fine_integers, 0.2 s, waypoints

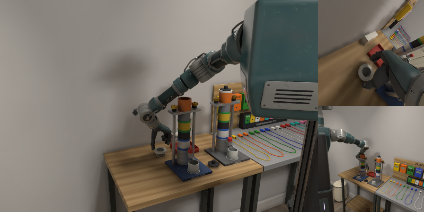R 422 -505 56, 1 1 -100, -57 -82 -1, 78, tips 15 0 125, 23 93 126, 6 93 126, -10 40 66, -21 39 60. Base. Camera 169 578 595, 22 -93 -29, -97 -23 -1
42201,-50489,5650,-29857,9443,-177,7817,1486,-15,12457,2340,9313,12567,636,9293,12558,-954,4044,6566,-2098,3867,5973,0,0,0

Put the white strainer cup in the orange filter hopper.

41947,-50294,5296,-29887,9370,-43,7860,1492,-76,12450,2336,9309,12569,633,9311,12559,-957,3994,6507,-2077,3861,5977,-16,20,-1
